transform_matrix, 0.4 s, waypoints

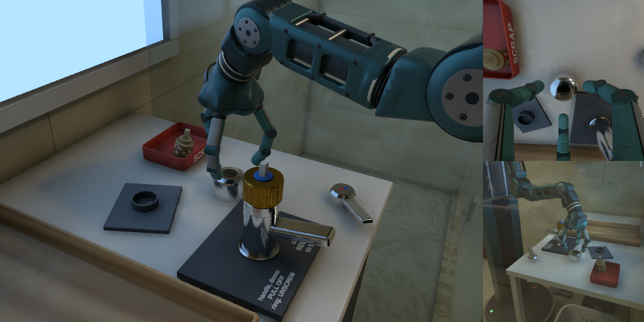R 484 59 71, 0 0 -100, -100 4 0, 72, tips 0 -44 153, 38 22 152, -38 22 153. Base. Camera -2 442 434, 66 -55 -51, -63 -78 4
matrix: -0.037 -0.999 0.003 0.484 -0.999 0.037 0.001 0.059 -0.001 -0.003 -1.000 0.071; gripper: 0.072; thumb: 0.000 -0.044 0.153; index: 0.038 0.022 0.152; middle: -0.038 0.022 0.153
base: 0.000 0.000 0.000

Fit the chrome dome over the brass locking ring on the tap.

matrix: -0.037 -0.999 0.003 0.484 -0.999 0.037 0.001 0.058 -0.002 -0.003 -1.000 0.023
